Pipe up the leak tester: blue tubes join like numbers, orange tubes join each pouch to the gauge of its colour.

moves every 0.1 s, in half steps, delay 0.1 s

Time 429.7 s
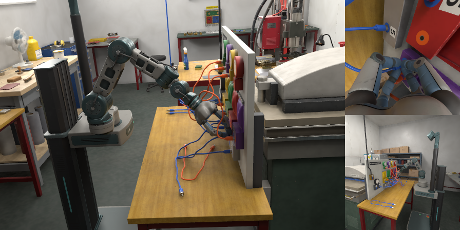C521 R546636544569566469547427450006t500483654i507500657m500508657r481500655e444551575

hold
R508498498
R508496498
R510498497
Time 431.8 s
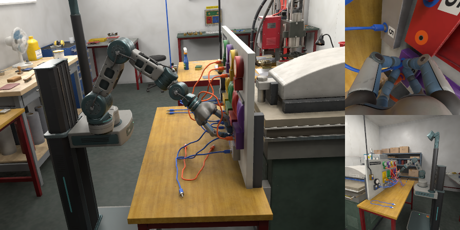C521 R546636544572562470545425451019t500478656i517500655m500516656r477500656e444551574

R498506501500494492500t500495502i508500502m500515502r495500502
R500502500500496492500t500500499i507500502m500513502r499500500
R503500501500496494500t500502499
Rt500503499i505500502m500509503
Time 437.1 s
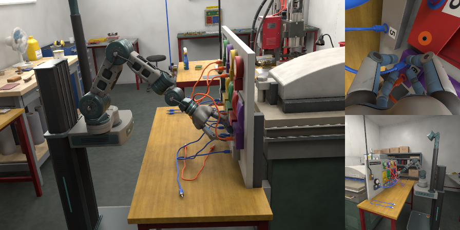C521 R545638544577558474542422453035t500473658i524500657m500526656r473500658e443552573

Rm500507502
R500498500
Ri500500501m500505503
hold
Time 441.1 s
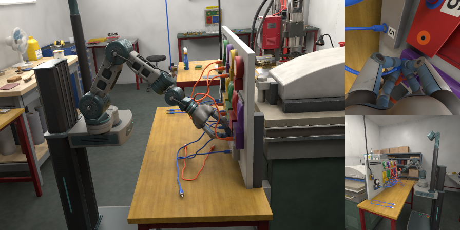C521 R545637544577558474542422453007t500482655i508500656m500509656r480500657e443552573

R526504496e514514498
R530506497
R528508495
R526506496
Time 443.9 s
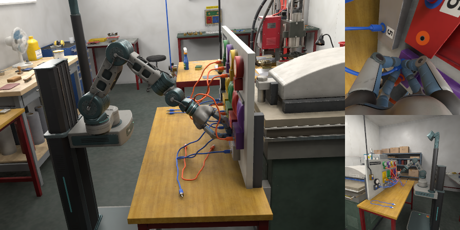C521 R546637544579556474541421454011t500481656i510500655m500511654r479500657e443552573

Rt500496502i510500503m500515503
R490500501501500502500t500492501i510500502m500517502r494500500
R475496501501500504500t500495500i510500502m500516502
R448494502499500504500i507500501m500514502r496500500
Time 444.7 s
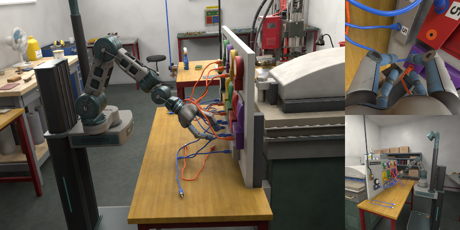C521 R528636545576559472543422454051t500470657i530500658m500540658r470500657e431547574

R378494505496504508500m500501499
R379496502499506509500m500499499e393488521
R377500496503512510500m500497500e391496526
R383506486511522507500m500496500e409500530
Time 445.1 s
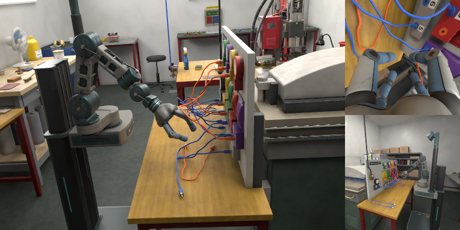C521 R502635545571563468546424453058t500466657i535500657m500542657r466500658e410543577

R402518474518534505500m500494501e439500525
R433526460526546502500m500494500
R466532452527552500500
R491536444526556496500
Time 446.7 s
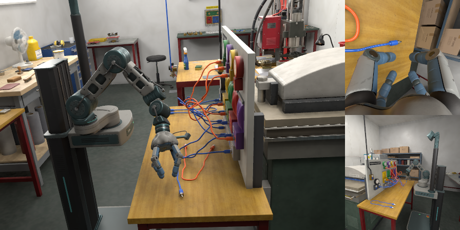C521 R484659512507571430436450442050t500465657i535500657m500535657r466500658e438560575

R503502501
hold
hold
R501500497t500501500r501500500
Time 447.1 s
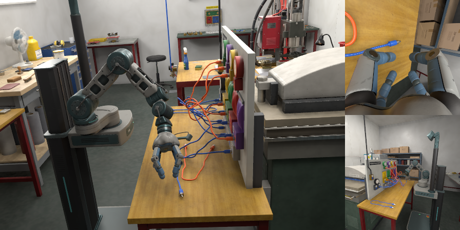C521 R484660512505570429433450446050t500465657i535500657m500535657r466500658e441562576

R512502492500498500500t500505500i496500500m500496500r505500500
R522502485498496501500
R537506476496494501500t500505500m500496500r505500500
R545512469496494499500t500503500i496500500m500496500r504500500
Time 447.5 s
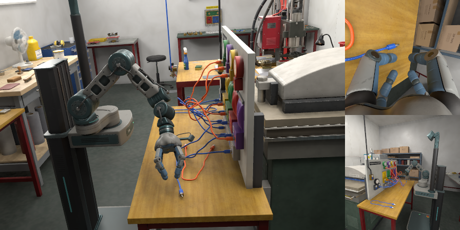C521 R488660510506570428434449445043t500470657i532500657m500532657r469500658e443563575

R540528473496496499500t500501500i499500500m500499500r502500500
R528542483t500508497i489500496m500489496r512500495e529540491
R514546491498498501500t500501500i498500500m500498500r501500500
R503542497t500507498i490500497m500490497r511500496
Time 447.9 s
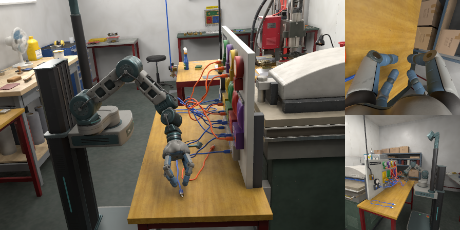C521 R495667505507568427435448445033t500475656i526500656m500526656r476500656e450570572

R500532500t500497502i504500502m500504502r496500502
R501522502i503500502m500502502r496500502
R501512502
Rt500504500i498500501m500497501r502500501
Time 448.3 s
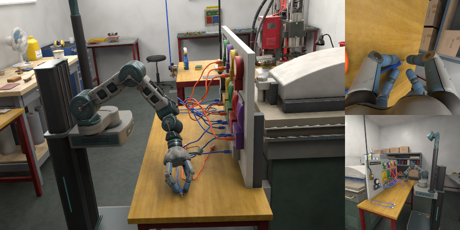C521 R495673505508568427436447445034t500474657i526500657m500526657r475500657e453575571

R498504501t500505500i496500500m500495500
Rt500505500i495500500m500495500r505500500
R500506500t500500501i495500500m500495500r502500500
R500506500t500499500i495500500m500495500r499500500
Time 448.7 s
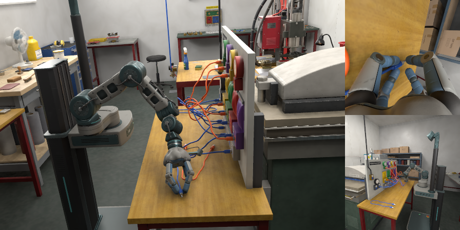C521 R495673505508568427436447445025t500478658i523500657m500522658r478500658e454575571

R500506500i495500500m500495500
Ri495500500m500495500
R500506500i495500500m500495500
Ri495500500m500495500
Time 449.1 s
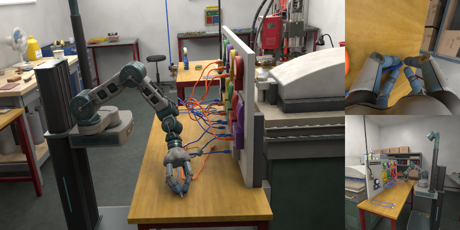C521 R495673505508567427435447445020t500478657i518500657m500517658r478500657e454575571

Ri495500500m500495500
Ri495500500m500495500
Ri495500500m500494500
R500504500i495500500m500494500
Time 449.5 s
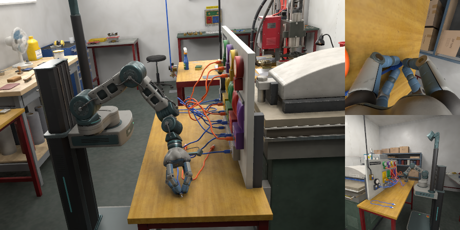C521 R495673505508567427435447445015t500478657i513500658m500512658r478500657e454576571

Ri494500499m500494499
R500502500t500505498i489500494m500489494r508500497
Rt500519490i469500478m500469477r529500484
Rt500531479i455500457m500454456r544500465
Rt500527483i459500463m500458462r540500470
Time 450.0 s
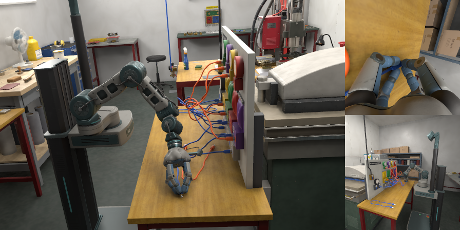C521 R495674505508568427436447444008t500481656i509500657m500508658r480500656e454576571

Rt500521488i466500472m500466472r532500478
R500496500500498500500t500522488i464500470m500463469r534500476
R495484506502492499500t500522487
R492468515502484499500
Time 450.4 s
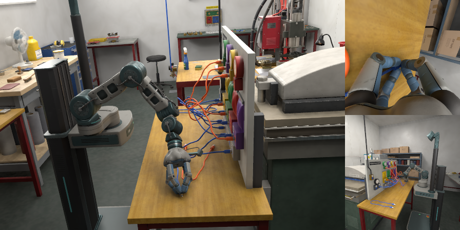C521 R495673505508568427436447444007t500481655i509500657m500507657r481500656e454575571

R488444529504470501500
R488430543507458502500
R488424556509452503500t500525484i460500464m500459463r539500471
R489428566508446504500t500528481i456500458m500456457r543500465
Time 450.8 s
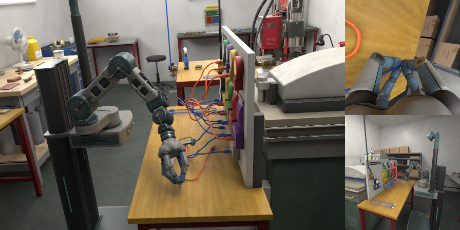C521 R494663511522570432449449431007t500481655i509500657m500507657r481500656e441563573

R493436573508442504500t500531478i453500452m500453451r546500460
R497442578505442503500
R500448586504442501500
R502454594502444499500t500530479
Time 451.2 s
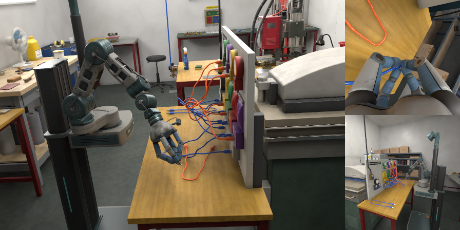C521 R493649526545573449482452414006t500482655i509500657m500507657r481500656e419549576

R502462602500446500500
R506470607500450500500
R509480608501456502500
R512488612503458501500
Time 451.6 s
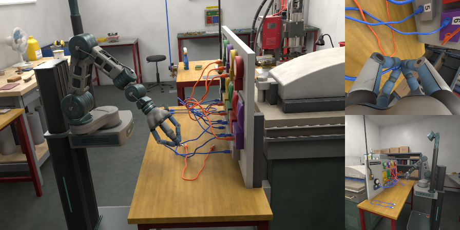C521 R493641547561573469515451414006t500482655i509500657m500507657r481500656e403544580

R516498612503462501500e490496516
R519506609503468501500
R528518604502472499500t500528481i455500455m500455454r544500462
R544532595501476496500t500524486i460500465m500460464r538500471
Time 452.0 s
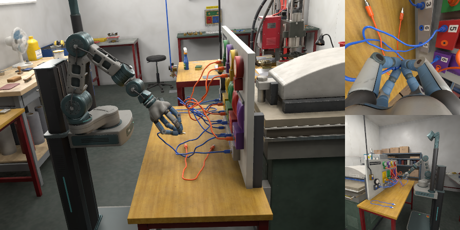C521 R496640571566574487538452421006t500482655i509500657m500507657r481500656e401543583

R562548571500484492500t500521488i464500470m500464469r535500475
R573558546499494490500t500522487i462500467m500462466r537500472
R587562517500498487500t500526484i458500461m500458460r541500467
R596556493500500485500t500529481i455500455m500455454r545500462e602556506
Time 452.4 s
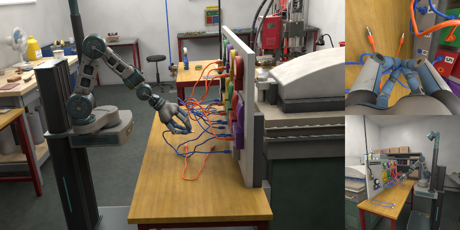C521 R508649587570571495545450426007t500481655i509500657m500507657r481500656e418547586

R599544473500500485500t500530479i453500452m500454451r546500459
R596532464500498487500t500531478r545500460
R586522461500496487500m500454451
R572516461499498490500
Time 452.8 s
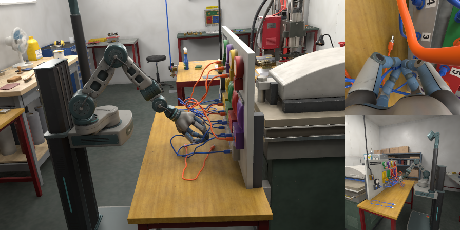C521 R531660583577563496541446427006t500482655i509500657m500507657r481500656e441560583

R551508469500498492500
R537504478
R519502486t500527481i455500455m500456455r541500465
R506500494499500498500t500523485i460500464m500461464r535500473
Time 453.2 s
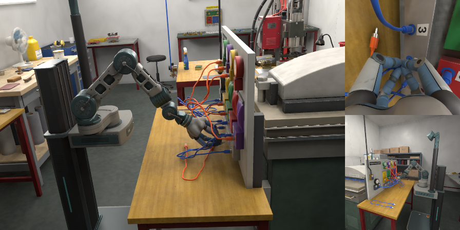C521 R541661578580560497540444427004t500483654i509500657m500507657r484500654e447564580

Rt500518490i466500473m500467473r529500481
Rt500515492i470500477m500470477r524500484
R502500499t500514493i471500479m500471479r523500486
Rt500515492i470500477m500470477r524500484
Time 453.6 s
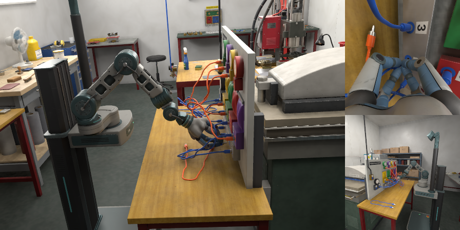C521 R541661577581559497539443428005t500483654i509500657m500507657r484500655e447564580

Rt500519489i465500472m500466472r529500480
Rt500514493i472500480m500472480r522500487
Rt500512494i474500482m500475482r519500488
R504500499501500502500
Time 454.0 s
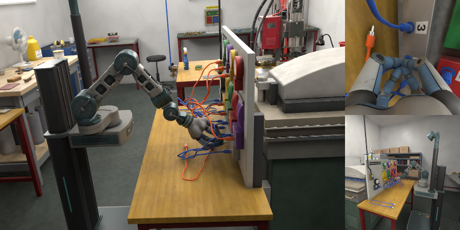C521 R542661577581559497539443428005t500483655i509500657m500507657r484500655e447564580

R508500498501502504500
R512498498
R513500500t500515492i470500479m500471479r523500486
R510498499t500519489i466500473m500466473r528500481
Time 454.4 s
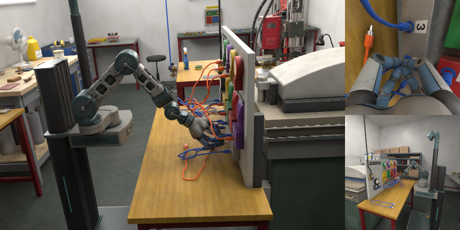C521 R543661577580560496539444427006t500483655i510500657m500507657r484500654e448564580

R510496499t500522486i461500467m500462467r532500476
R512494498t500525483i458500461m500458461r537500471
R513494500t500528481i455500456m500455455r540500466
R513492500t500530478i453500451m500454451r542500462
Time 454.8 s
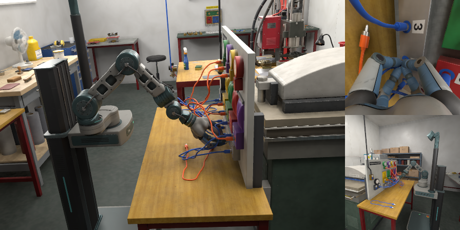C521 R545661577580560496539444427005t500483655i509500657m500507657r484500654e449564580

R517494501
R517498501
R517498501t500530479i453500452
hold
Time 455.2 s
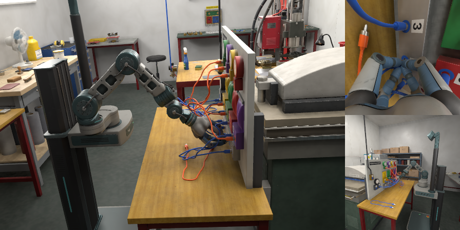C521 R545660577579561496539444427004t500483654i509500657m500506657r484500654e449564580

hold
R515498500
R510498499
R506500500
R504502499
hold
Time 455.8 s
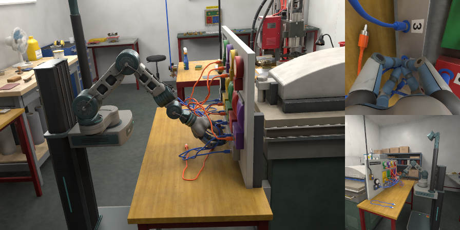C521 R545660577580560496539444427004t500483654i509500657m500506657r484500654e449564580

hold
R503500501
R500498500
R499496503
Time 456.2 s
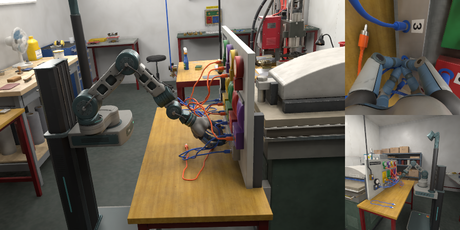C521 R545660577580560496539444427004t500483654i509500657m500506657r484500654e449564580

hold
R501496502
hold
hold
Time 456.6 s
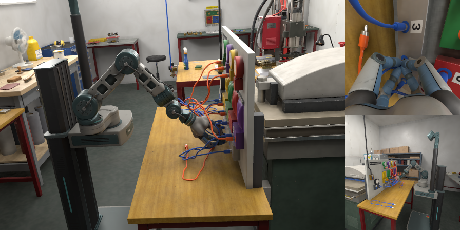C521 R544660577580560496539444427004t500483654i509500657m500506657r484500654e448563580

hold
R504500501
R509500501
R511500501
R515498502
R519498500
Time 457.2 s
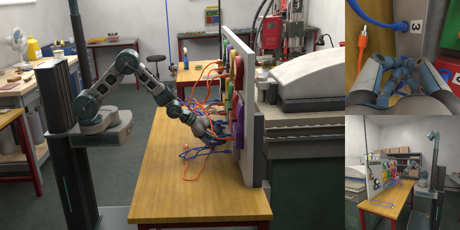C521 R545660577579561496539444427004t500483654i509500657m500506657r484500654e449564580

R521498500500500500500
R525498500
R529498499
hold
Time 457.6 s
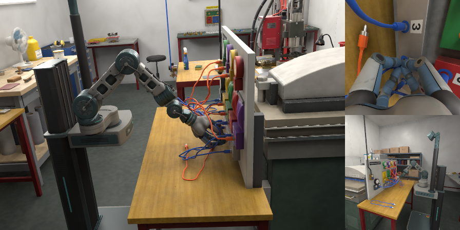C521 R545660577579561496540444427004t500483654i509500657m500506657r484500654e449564580

R529498499
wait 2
R523498499
R515498500
R504498501e494506502
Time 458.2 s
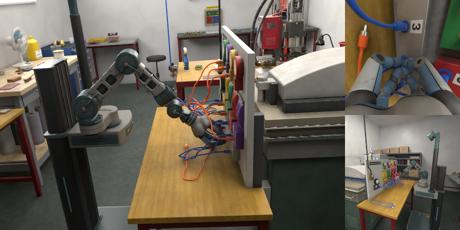C521 R545660577579561496540444427004t500483654i509500657m500506657r484500654e449564580

R499498503
R499496504
hold
hold
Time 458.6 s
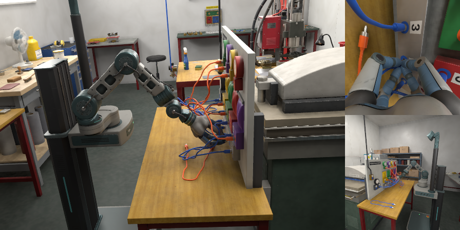C521 R545659577580560496539444427004t500483654i509500657m500506657r484500654e448564580

hold
R501502502
R498504501
R497512497
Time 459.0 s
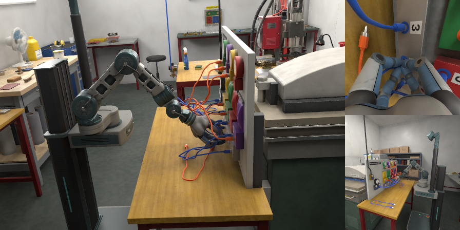C521 R544660577580560496539444427004t500483654i509500657m500506657r484500654e447564580

R498518494
R500520494t500528481i455500456m500456456r540500466
R503516495t500528480i454500455m500456455r540500465
R505510496t500530479i453500452m500454452r542500462
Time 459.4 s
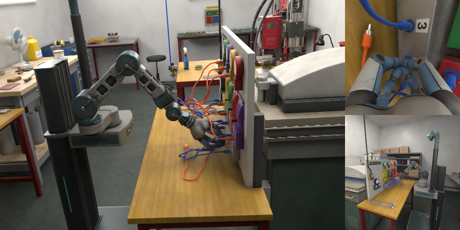C521 R544663576580560496539444427004t500483654i509500657m500506657r484500654e449565580

R508506498
R510502497
R510502497
hold
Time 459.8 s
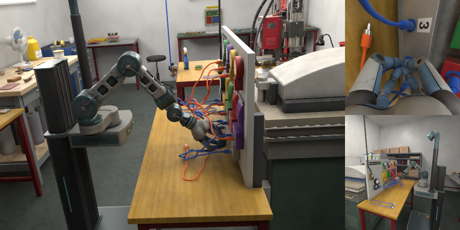C521 R545664576579561496539444427004t500483654i509500657m500506657r484500654e450566580

R510500497
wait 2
R504500499
R500498500
R498496501
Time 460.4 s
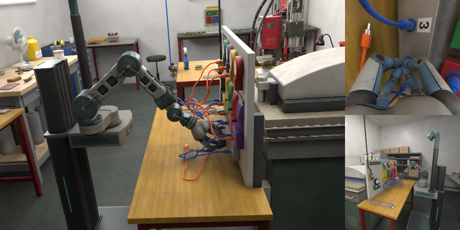C521 R545663576579561496539444427004t500483654i509500657m500506657r484500654e450566579

R500494500
R504496499
R508498500
R510500499
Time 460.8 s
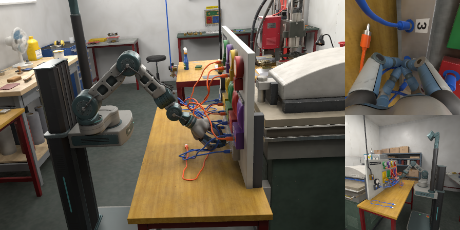C521 R545662576580560496539444427004t500483654i509500657m500506657r484500654e450565580

R510500499
hold
hold
R508496500
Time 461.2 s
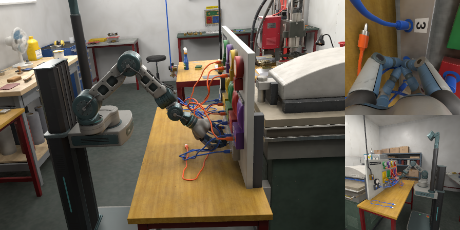C521 R546663576579561496539444427004t500483654i509500657m500506657r484500654e450566580

R509494501
R511492501
R511490501
R513486500
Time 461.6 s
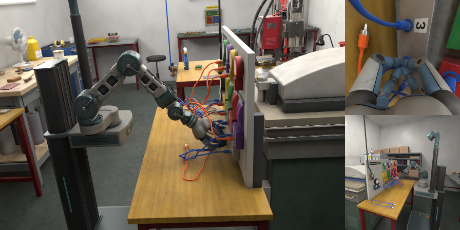C521 R546662576579561496539444427004t500483654i509500657m500506657r484500654e450565580

R515484502
R515484502
R515484502
R515486502
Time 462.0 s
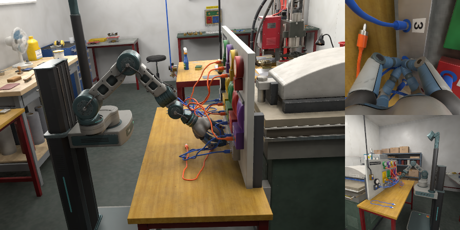C521 R546661576579562495540444427005t500483655i509500657m500506657r484500654e450565580

R515488502
hold
hold
hold
hold
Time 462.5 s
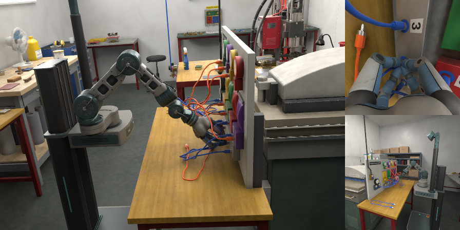C521 R546660576579561495539444427005t500483655i509500657m500506657r484500654e450564580

R513490502
R516490503
R520488502
R521488502
R523488501
R526490502
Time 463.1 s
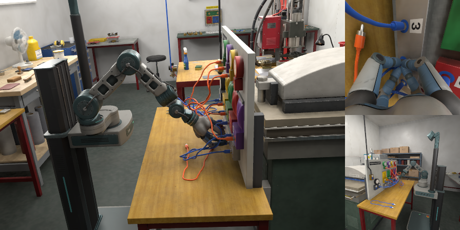C521 R547660576578562495540444427005t500483655i509500657m500506657r484500654e450564580

R528490502
R530490501
R532490501
R534490500
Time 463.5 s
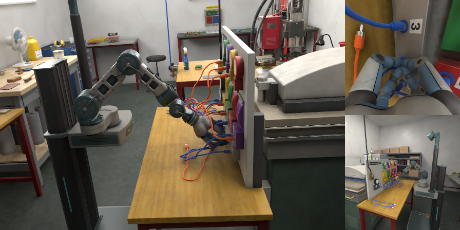C521 R547660577578562496540445427005t500483655i509500657m500506657r484500654e451565580

hold
hold
hold
hold
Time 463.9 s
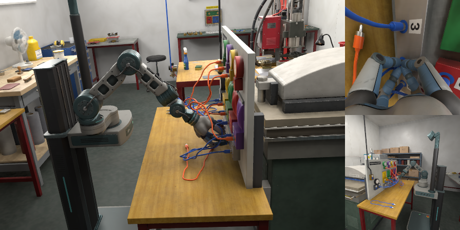C521 R547660577578563496540445427005t500483655i509500657m500506657r484500654e451565580

hold
hold
hold
hold
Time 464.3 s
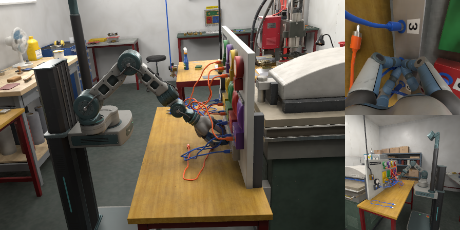C521 R548660577578562496540445427005t500483655i509500657m500506657r484500654e451565580

R528494502
R530494501
R532494501
R534494500
R535494499
hold
